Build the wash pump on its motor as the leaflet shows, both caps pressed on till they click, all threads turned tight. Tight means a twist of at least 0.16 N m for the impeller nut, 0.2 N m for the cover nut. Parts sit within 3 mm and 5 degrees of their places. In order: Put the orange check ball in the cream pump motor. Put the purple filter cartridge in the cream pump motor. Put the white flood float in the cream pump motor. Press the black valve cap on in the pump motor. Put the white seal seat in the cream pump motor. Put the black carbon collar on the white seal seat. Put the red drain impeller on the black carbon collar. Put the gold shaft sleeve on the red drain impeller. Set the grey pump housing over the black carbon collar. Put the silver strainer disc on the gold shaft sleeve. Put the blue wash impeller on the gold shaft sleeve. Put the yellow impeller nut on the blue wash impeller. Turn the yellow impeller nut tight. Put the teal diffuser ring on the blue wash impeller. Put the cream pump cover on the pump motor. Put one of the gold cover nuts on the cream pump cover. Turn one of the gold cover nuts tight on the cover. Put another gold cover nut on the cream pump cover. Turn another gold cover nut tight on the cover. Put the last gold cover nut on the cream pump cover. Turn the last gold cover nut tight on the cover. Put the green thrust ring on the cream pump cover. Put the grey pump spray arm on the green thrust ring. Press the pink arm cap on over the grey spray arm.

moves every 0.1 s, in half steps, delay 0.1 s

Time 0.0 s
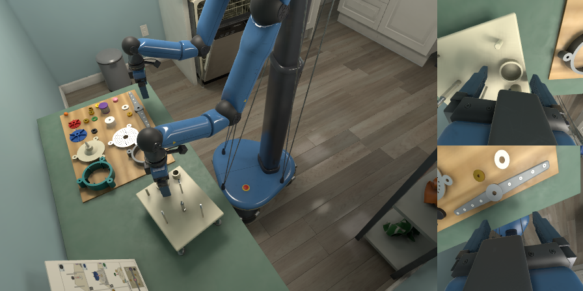C551 R403709508500600500476500597094e470674544 L442709381500600500476500597094e500673431

hold
R500492504498500504500 L500490500498500504500
R499482513496500509495 L501474498495500506500
R497484536495502511500 L505458498487498514500
R497494563496506509495 L512444497479494521500
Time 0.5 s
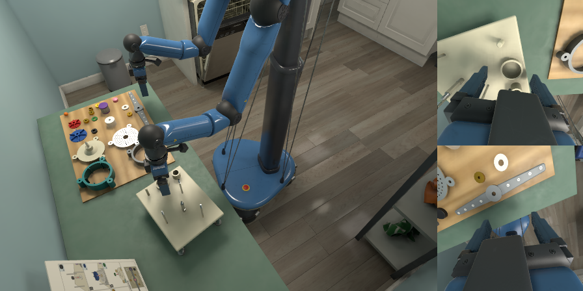C551 R402706513494600497477501597084e473676547 L443702380492599493475505597094e502674432

R497502591497510507500 L527430495473492525500
R496508613499512506494 L545416492471490524500
R495510624501514503500 L571430494477480520500
R496508626502516501494 L596462494487470514500
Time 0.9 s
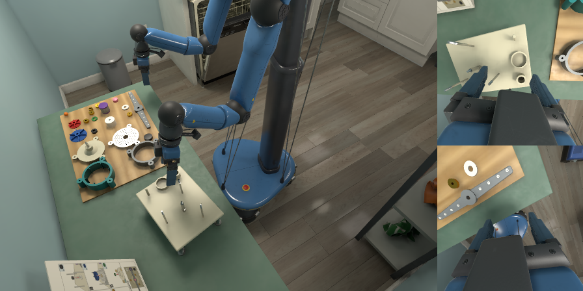C551 R402707535490599497485502599078e479679556 L453688379478594475464517592094e512679439

R499508625503516499500 L612484492491464509500
R497508624504518497495 L616494492495460506500
R497508624504518497500 L618498493497458505500
R499508625504518495494 L617498495499460506500
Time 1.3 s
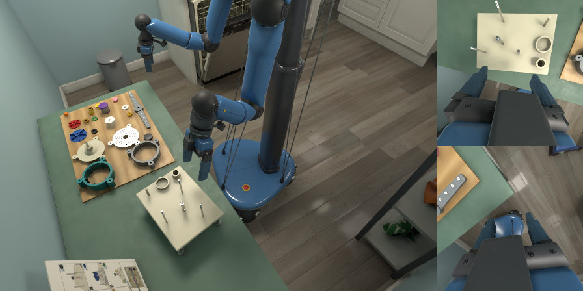C551 R401709562491600499498501600067e481680563 L477685377481591464438517577094e524683448

R498508627503520495500 L611498499499464506500
R496508626503520495494 L601498496497468505500
R497508624501518494500 L583498497495474506500
R499508625500518491495 L564498499493480506500
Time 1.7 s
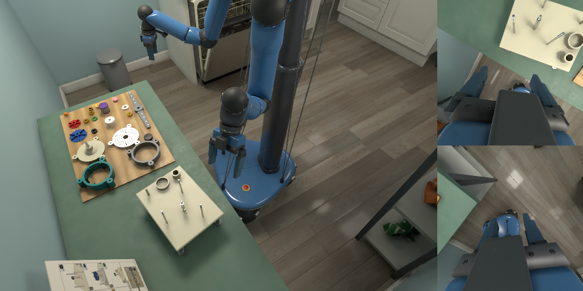C551 R401711593496600500514501599050e477679571 L501684377484589457420514558094e531684457

R498508627500520491500 L546500506495488502500
R496508626501520494494 L526500514
R495508624501518498500 L514500513
R497508624502518501494 L504500506
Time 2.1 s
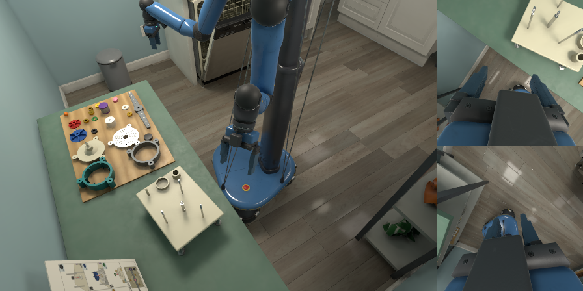C551 R401713618500600499527501596044e470674582 L506684379485588455418515555094e533684463

R496506626503518499500
R495506625501516498495
R495506624502516501500
R495506619502514501497
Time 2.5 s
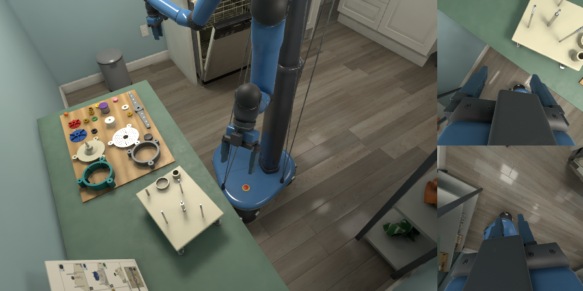C551 R400715645500600499539500592033e463666597 L506684379486588455418515555094e533684463

R496506604502510501500
R497504587502508501500
R497504563502506501500
R496508538 L501500498
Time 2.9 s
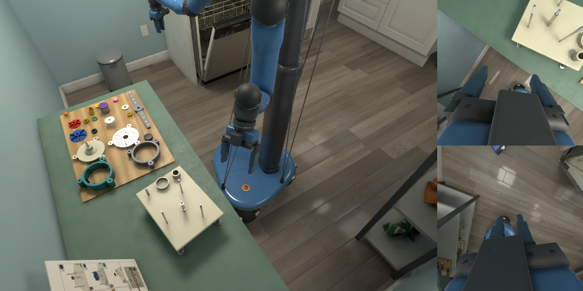C551 R400717664500600500545500589030e458655609 L506684379486588455418515555094e533684463

R499508517
hold
hold
R498500499
hold
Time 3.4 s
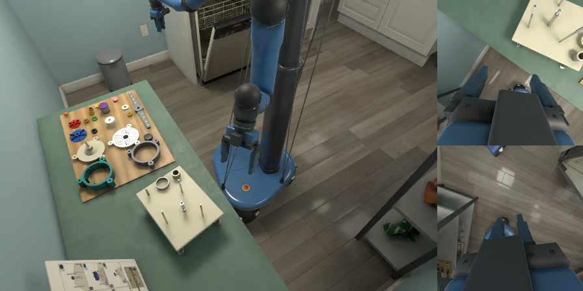C551 R399718666500600500545500589030e457653611 L506684379486588455418515555094e533684463

hold
B501500503
B504501511
B508502523
B512502534
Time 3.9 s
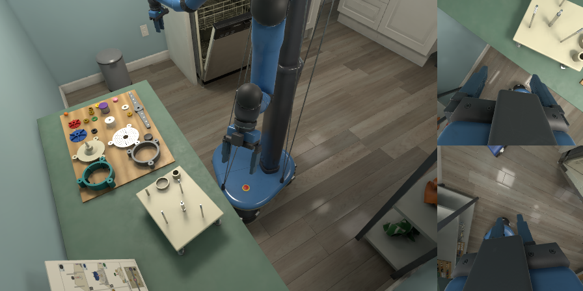C551 R395718663500600500543500590030e452653607 L509684378487588455417515553094e534684462

B516503544
B519504553
B522505561
B524505567
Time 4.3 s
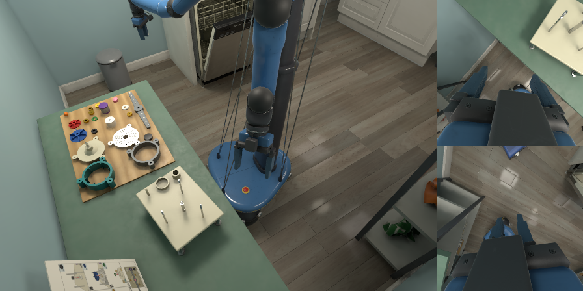C551 R368718637500600500529500596030e431653589 L522684372494588454410515541094e535684459

B525506572
B526506576
B527506577
B527506577
